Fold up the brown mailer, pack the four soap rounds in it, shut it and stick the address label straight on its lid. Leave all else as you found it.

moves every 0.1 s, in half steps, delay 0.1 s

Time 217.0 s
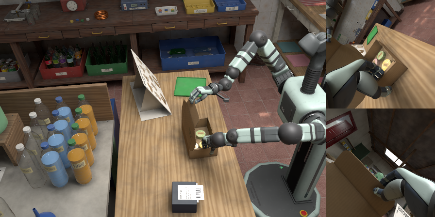C541 R526750543429562467442421478000t513533603i516546605m503542605r489539603e615697604 L544792499491600500522502402035t513485604i517437605m503437605r490436602e614720454

R509542507490494525500t501515494
R502544504492496519500 Li501493502
R498544504495496516500t501515494i497488495r501496498 L502522500i502493502
R495544506495496516500e459556380
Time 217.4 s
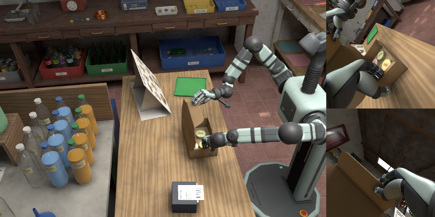C541 R529755544420544459459410483000t514535603i520546606m503544606r489541603e608702599 L544792499491600500522502402035t513485604i517437606m503437605r490436602e614720454

R495540506495496516500t501514495i498490496m500494497r501495498e468576348
R498532502495500510500t500507498i500497499m500497499r501497499e483566382 L502522500
R500526500498504502500t500502499i501501501m500499500r500499500e495538441
R502526500500506498500t501502499i501502501m501500500e498514480 Li501494500
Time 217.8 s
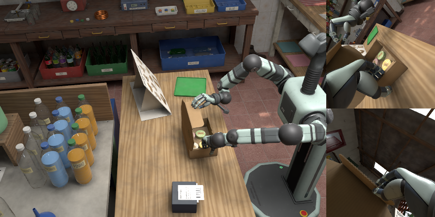C541 R529759544417535457468406486000t514532604i519545605m503545606r488544604e602713573 L544792498491600501521503402036t513485604i518436606m503437605r490436602e614721454

R502528500502506498500t501503499i501500500m500498499e497508494 L504520502494500497500
R498528500502504496500t501503499e493502513
R496528500503502492500i500500499m500496498r501495498e491496533
R496528502501500490500t501501498i500504499m501498497r501499498e486494543 Li500494500
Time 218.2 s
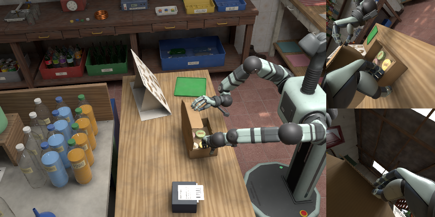C541 R529762544415535462468406486006t513529605i520547606m503550608r487549606e603715571 L544792499491600500522502402036t513485604i518436606m503437605r490436602e614720454

R496530502503498488500t501504498i499502499m501495497r502495497e486498547 L502520502
R494530501503498488500t501502498i499505499m501496496r502495495e480496562 L502520502
R492526501503498486500t500501498i499503500m501495495r503493495
R492526499505498484500t500497499i499505501m501498495r502497494 Li501494501
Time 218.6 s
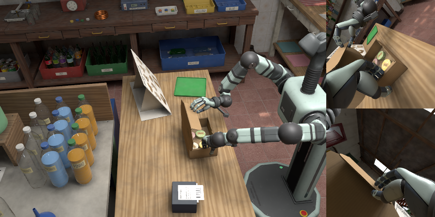C541 R529766544416540463463408484015t514526604i519551605m503556607r488556605e600713579 L544792499491600500521502402035t513485604i517437605m503437605r490436602e614720455

R492526499506498482500t499498499i499503500m500496495r502498495 L502520500
R492526499504498482500t499495500i499505500m500500497r502500495 Li501494501
R492520501505498484500t499495501i499503500
R494518499505498484500t499493501i499506500m499505500r501505498
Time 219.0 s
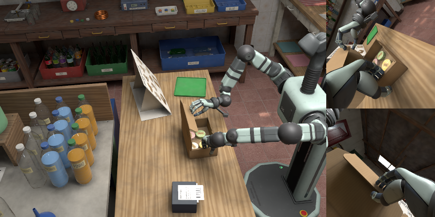C541 R527770544421549464454413481022t513521604i518556605m504556603r490555599e599712594 L544792499491600500521502402035t513485604i518437605m503437605r490436602e614720454

R494516501505498484500t500492501i500508500m499508500r499508502
R494512501t500492501i500508500m499509501r499509504
R498506502502500496500t500499500i500502500m500503501r499503503
R510500503502500496500t500498500i500502500m500502502r499503502
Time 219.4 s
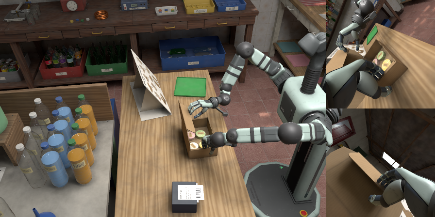C541 R527773545425556465448417478039t513513605i518564605m503566603r490565601e599711602 L544792499491600500521502402035t513485604i518437605m503437605r490436602e614720454

R524494504505498494500m500500502 Li501493502
R532490505507496495500t500495500i500505500m500503501r499504500e520480524
R533488507507496495500t500499500i500502500m500500501r500501500
R529480511505494494500t500496500i500504500m500502500r500503500
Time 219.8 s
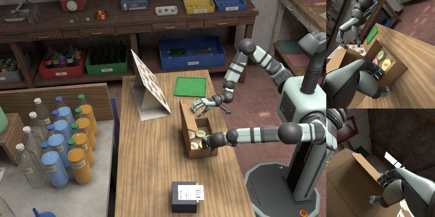C541 R532771545427560466446420475044t512511605i518567605m503569605r489568602e602708605 L544792499491600500521502402035t513485604i518437606m503437605r490436602e614720454

R523468512503488494500t500499500i500501500r501500500 Li500493501
R519462514502484496500t500495500i500505500m500504500r500504500
R515460515502484496500t500498500i500502500m500501500r500501500
R510458519505482494500t500495500i500504500m500504500r500504500
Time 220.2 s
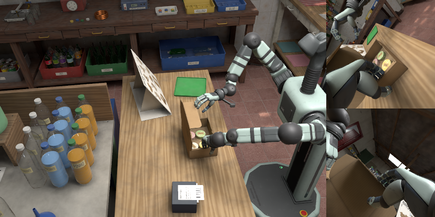C541 R537764548433563462445423468050t512508605i518570605m503572606r490571602e609702611 L544792499491600500521502402035t513485604i518437606m503437605r490436602e614720454

R504454522507478495500t500495500i500505500m500504500r500505500 Li501492500
R498452526511474495500t500496500m500503500
R495454528513474493500
R496468520509482495500
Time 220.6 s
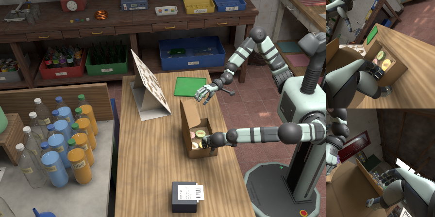C541 R538755553442569455449427455059t512503605i518575606m503576606r489576602e618698618 L544792499491600500521502402035t513485604i518437605m503437605r490436602e614720454

R499486508
R500498500500498500500
hold
R498500500 Lt500502500i500490501m500498500r500499500
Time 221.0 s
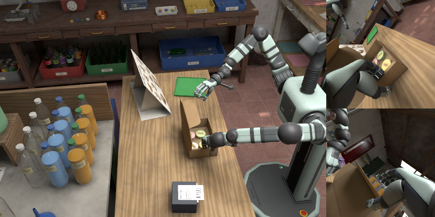C541 R538752554446571454450429450060t512503605i518575605m503576606r489576602e621697621 L544792499491600500521502402035t513485604i518437605m503437605r490436602e614720454

R489494507506490503500 L503494492500498502500
R476488516513476507500 L502460480506496505500
R470484521517470510500 L501434472513494511500t500504500i500494500m500497500r500496500
R474482522517468510500 L503430466519492516500i500502500
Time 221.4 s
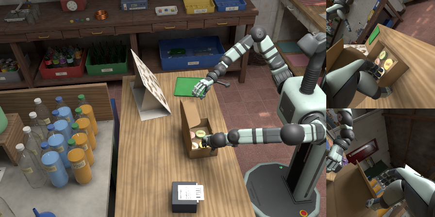C541 R534750556449572452459431440060t512503605i518575605m503576606r489576602e620698622 L544787496489599503523506403042t513486604i518428606m503435605r490435602e617719452

R476480520517468510500 L506436460522492518500t500505500i500502499m500495500r500494500
R472482518517468510500i500501500r500501500 L502440460524492518500t500502500i500503500m500497500r500498500
R470488515515470511500 L497444464522494518500t500505500i500498500m500495500r500495500
R470494515513470513500t500498500i500502500m500502500r500502500 L493446469522496518500t500501500i500501500m500499500r500499500
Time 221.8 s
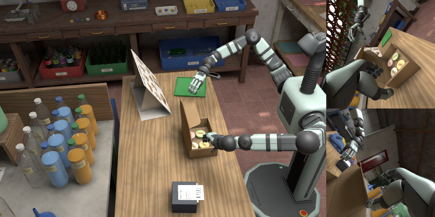C541 R528746560456575451480438424060t512503605i518576605m503576606r489576602e613704623 L544774489475595518527525407048t512491604i518430605m503430605r489430602e627719441

R471502509509470515500 L488450481520500518500t500504500i500497500m500497500r500497500
R471510505504470518500 L483454492518504520500t500501500i500499500m500499500r500499500
R472518501502470520500t500497500i500503500m500503500r500502500 L473460506516510522500t500504500i500496500m500496500r500496500
R472520497500470522500t500498500i500502500m500502500 L464462517514514525500t500501500i500499500m500499500r500499500
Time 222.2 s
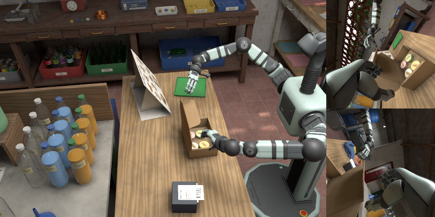C541 R521747561459573445505442419064t512501605i518577606m503578606r489578602e602715623 L540763486462587532521542411053t512494604i518428605m503428605r489427602e631723436

R474518494498474520500t500496500i500504500m500504500r500504500 L464472525510516523500t500504500i500496500m500497500r500497500
R478516496498480518500 L467480529506516521500t500506500i500494500m500494500r500494500
R484512499499482516500t500499500i500501500m500502500r500502500 L469482527506516519500t500504500i500497500m500498500r500499500
R482512502501484516500t500498500i500502500m500502500r500502500 L467480529506518519500m500498500r500499500
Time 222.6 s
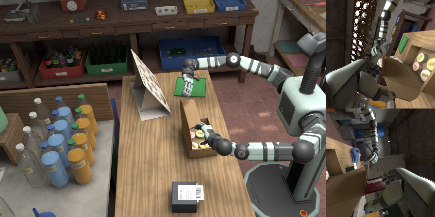C541 R516751559460567438528444422072t512497605i518582606m503581606r489582603e590737619 L531757491453578542503549413064t512499604i518422606m503423605r489422603e624728438

R476516504500482518500 L465480531506518521500t500503500i500497500m500497500r500497500
R482516500499480516500 L463482533506518523500t500501500i500498500m500498500r500497500
R496510498497484508500 L463494531506518521500t500504500i500496500m500495500r500495500
R504500498498494504500 L469508529506516519500t500504500i500496500m500496500r500496500
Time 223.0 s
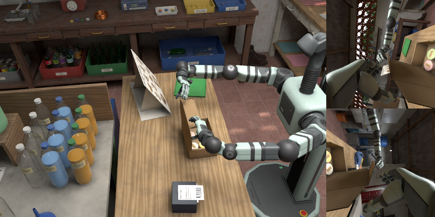C541 R511755559462563432544447427075t512495605i518584606m503583606r489583603e585751609 L523753497448568552484552416068t512501604i518420606m503420605r489420603e613735445

L482510518505508513500
hold
hold
L506496501500500500500
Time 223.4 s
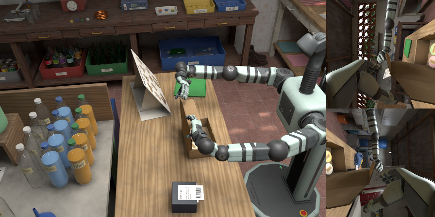C541 R511755559463562431545447428075t512495605i518584606m503583606r489583603e585751607 L519755500447563556475552418076t512505604i518416606m503417605r489416603e607742452

L504498500
hold
hold
hold
hold
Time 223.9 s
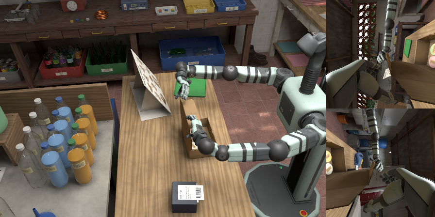C541 R511755559463562431545447428075t512495605i518584606m503583606r489583603e585751607 L519754500447563556475552418076t512505604i518416606m503417605r489416603e606742452

L506498501
hold
hold
R508502501 L506500503
R510512501 L506512503
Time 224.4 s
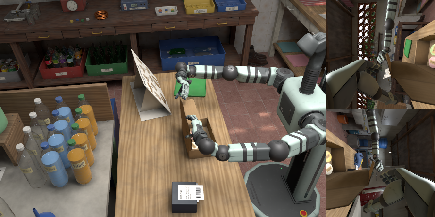C541 R511755559463562431545447428075t512495605i518584606m503583606r489583603e585751607 L519754500447563556475552418076t512505604i518416606m503417605r489416603e607742451

R510526501e496520498 L504524502502500502500
R510532499 L504530502
R510532499 L504530502
R510528501 L504526500
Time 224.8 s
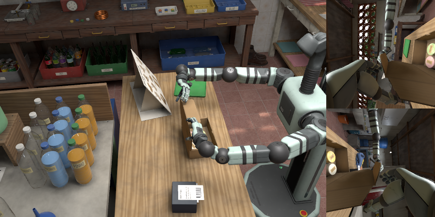C541 R512760559463562431545447428075t512495605i518584606m503583606r489583603e585754608 L519760501446562557475553419076t512505604i518416606m503417605r489416603e607744451

R508522501 L504522502
R506522501502500500500 L504522502i500501500
R504522498502502498500t501501500i500497501m500499500 L504522502t501499500i500503500m500501500
R506516499505508494500t501504501i500495501r500497500 L504514502498492496500t501495501i500504501r500504500
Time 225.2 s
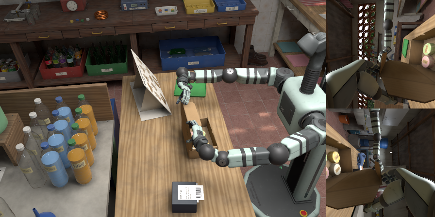C541 R512764560462562431545447428077t511495605i517586605m503583606r489583603e585757609 L519764500446562557475553419077t512505604i517414605m503417605r489416603e607746450

R510508499505516492500t501507502i500493502r500495500 L508508503497484492500t501491501i501506502m500503500r500505500
R512504499505520490500m501498500 L510504503497482490500
R514504497505518488500 L510502505497482488500
R512502497503516486500e497504490 L508504505499482486500
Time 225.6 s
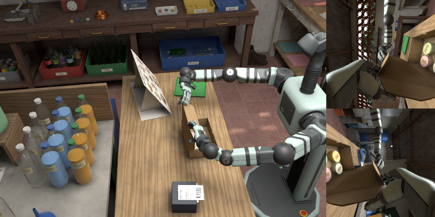C541 R513765560458566437534447422072t511500606i517585605m503584605r489579603e585757611 L521765501444565551486554417069t511498605i517415605m503417605r489421603e610742447

R511502495501514486500e499506492 L508504503499484486500
R509502495501508490500e500496500 L506506503499490490500
Re503478510
Re505466514
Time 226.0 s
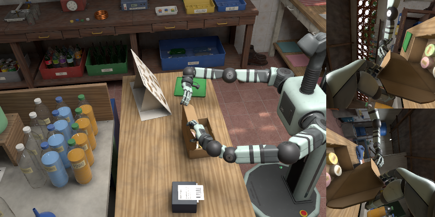C541 R515765560459569440524445420069t511501606i517583606m503583605r489579603e585757610 L522764501445569547497555416067t511497605i518416606m503417605r489421603e614737444

Re507462513 L500506502498498498500
Re507458515
Re507462515
Re507470515
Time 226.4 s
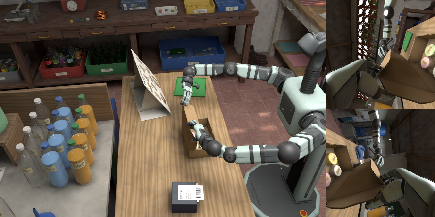C541 R515765560459569440523445420069t511501606i517583606m503582605r489579603e586749613 L522764501445569547497555417067t511497605i518416606m503417605r489421603e614737444

Re509474515
R504502496502504498500 L502506502498496496500
R507502495503508492500e511458509 L504506502499490490500
R509502493503512486500 L506504505501486486500e509494493
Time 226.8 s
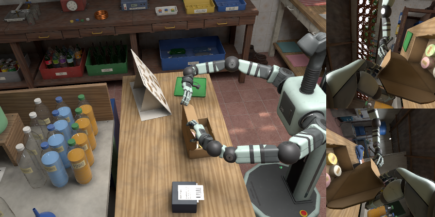C541 R515765560459570441521445420068t511501606i517582606m503582605r489579603e588742617 L522764501445569547499555417067t511497605i518416606m503417605r489421603e614737444

R511502495500516482500 L507504507506484482500
R509502495498516482500 L507506507508484481500
R509504495498516482500 L507504507506484480500
R507504495498516482500 L505504507508484483500
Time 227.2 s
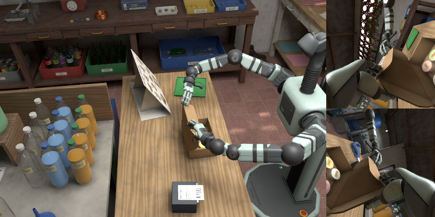C541 R517765560462573444506441419067t511501606i517581606m504582605r489579603e592732618 L524765502449573545514559421066t511496605i518417606m503418605r489421603e616736442

R507504493494514481500 L505506507512484483500
R507504493492514481500 L505506507514486483500
R507504493492514481500 L503506506514486483500
R507504493490512481500 L503506508513486485500
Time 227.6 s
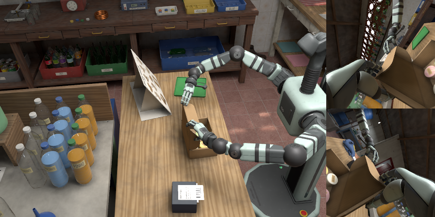C541 R518765559466575443490437423066t510502606i517581606m504582605r489579603e594726619 L525765503452574547529564428065t510496605i518418606m503418605r489421603e618736440

R505504492488512483500 L503506508515488487500
R505504492485512485500 L503506508519488488500
R505504492483510486500 L503506508521488490500t504498500i499504500m500503500r500502500
R505506492481510486500 L503506508521490492500
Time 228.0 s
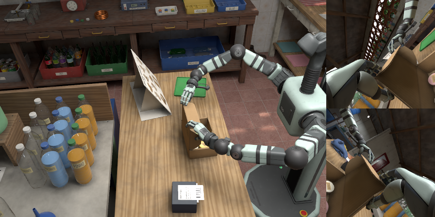C541 R519765558469572438477431432066t509502606i517581606m504582605r489579603e595725621 L525765504454572552540569440065t509496605i518418606m503419605r489421603e619738438

R503506492479510490500 L503508510523490494500t504497500i499505500r500503500
R503506492479510492500 L501508508526490496500t504497500i499505500m500503500r500504500
R503506492476508494500 L501508508526492498500
R503504494478506494500 L501506506522494500500t503496500i499506500m500504500r500503500
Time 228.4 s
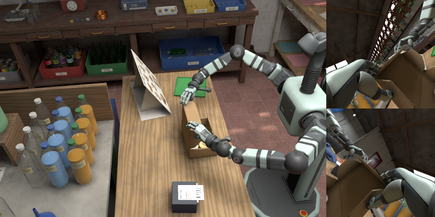C541 R519766556469564429468423445066t509502606i517581606m504581605r489579603e595727623 L525765505452563561545577456060t510493605i518421606m503422605r489425603e620742436

Li499506500m500504500r500503500
R502502496 L502504502504498500500t502496500i499506500m500505500r500503500
hold
hold
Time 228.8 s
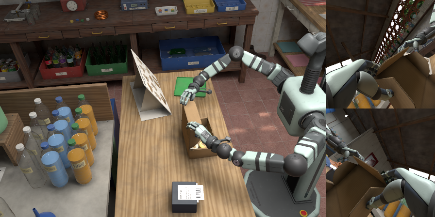C541 R519766556469559425465420451066t510502606i517581606m504581605r489579603e595730624 L525765506450558564546581462056t511492604i518423605m503424605r489429603e620746435

hold
R496496498492508495500 L496502500509492495500
R494492497485516491500 L492498499517484494500i500505500
R492490497481520488500t503501500 L492496497521482492500t502499500i500504500m500502500r500499500
R494488497481520488500t503503500i500499500r500504500 L494494497521482492500t502502500i500502500m500501500r500497500
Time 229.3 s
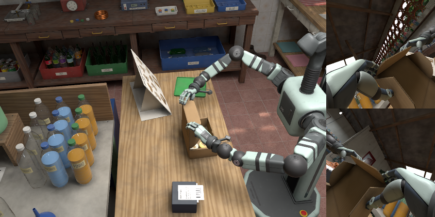C541 R518766556467556424460419457066t510502606i517580607m504581605r489579603e595729625 L524765506448556565549581470055t511492604i518424605m503425605r489429603e620747435

R498490498483520488500t503505501i500498500m500499500 L500494498519482492500t502507500i500497500m500496500r500492500
R504490498489516491500t503507501i500497500m500498500 L504494500513486493500t502511500i500492500m500492500r500489500
Rt503509501i500497500 L506496503t502512500
R504494498498502500500t503509500i500497500m500498500 L504498502502498500500t503510500
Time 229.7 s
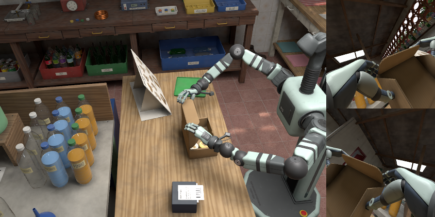C541 R517764556461551423448419473065t510501606i517578607m504580605r489582603e597728627 L523764505443551565557581486064t511498604i518421605m503422605r489422603e621748434

Rt503492498i500506499m500503500 L502500502
Rt503488498 Lt504503499
R502498500t504487498 L502498500t503500500
Rt504491498 Lt503498500
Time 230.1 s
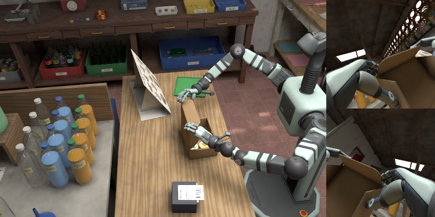C541 R517764555460550423448419474069t511500605i517581606m504582605r489582603e597727627 L523764505443550565557581487079t512509604i518417605m503418605r489417603e621748434

L502498500t502497501
Lt502496501
R504498500498502498500t502499500 L504496502502496500500t502495501
R512502503t501504501 L512498503502494498500t500495501i500501500
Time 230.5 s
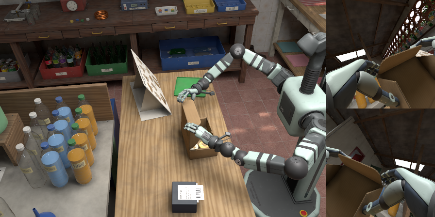C541 R517764556460550423448419474078t513492603i517582606m504583605r489582603e597727627 L523764505443551565557581487079t513509603i518417605m503418605r489417603e621748434

R528514505500502496500t500505502i500499500m500499500 L528510507500496496500t500491502i500504501m500502500
R540526506501502494500t500507501m500498500r500498500 L541524508499498494500t500487502i499506501m501504500r500503499
R544532506500500498500t501503501i500501500m499500500r500497500 L546532506500500498500t501485502i499508501m501505500
R542536504500496504500t501507501i500499500m500499500r500496500 L542536506500504504500t502492501i500504500m500503500r500506500
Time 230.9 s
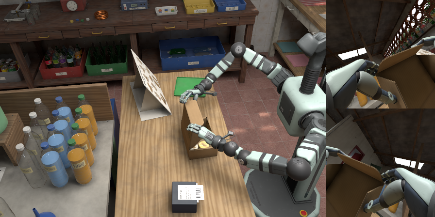C541 R522767557461552424445421475072t511496605i517581606m504582605r489582603e599726629 L528766506442552563560579489068t511501605i518421606m503420605r489418602e624748432

R540542504499492510500t502513501i500493501m500497500 L538544506499508510500t502492500i500506500m500502500
R536544505497490516500t502520500i500488501m500494500 L536548505501512516500t502494500
R534548505492486523500t502518500 L534550505502516524500t502493500i500507501m500503500r500504500
R528544507492484525500t502515499i500488501m500494500r500497500e481578508 L528542505502518526500t502493499i500507500m500504500r500505500
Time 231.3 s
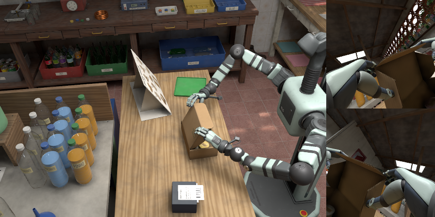C541 R530775557461548421452417473059t511507606i518580606m504579605r489578603e597732631 L536774507442548566553583486056t511492606i518424606m503423605r489424602e626754430

R518530504498484518500t502513497i500489499m500493499r500494500e493554511 L518528504496516518500t502493499i500506500m500505500r500505500
R510512501503486510500t502514496i500486498m500489499r500491500e497528506 L510512503493512509500t501493499i500505499m500505500
R508504501505488509500t501507498i500490499r500490500e500516504 L508504503493512505500t501491498i500508499m500507499r500507500
R506504501505490507500t501503499i500492499r500492500e499518506 L506504503493512505500t501490498i500509499m500507499r500508500
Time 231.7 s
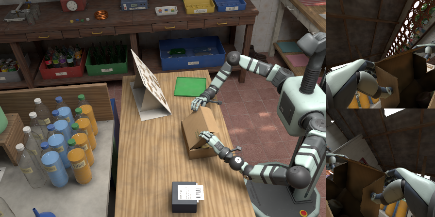C541 R534781558464542416466411470035t512522604i517570606m503570605r489573603e595743633 L540781508444542571540589479045t512487605i518430606m504428605r489429602e625759430

R504506500505490507500t501497500i500496499m500499500r500497500 L504504502493510505500i500509499m500507499r500508500
R506506501507490507500t500493501i500497500m500500501r500499500 L506504503491510505500t501493499i500508499m500505500r500506500
R506506499507490507500t500492501i500499500e498514502 L506504503491510505500t501493499i500508499m500505500
R506504499509488507500t500492501 L504504500490512503500t501496500i500504500m500501500r500501500
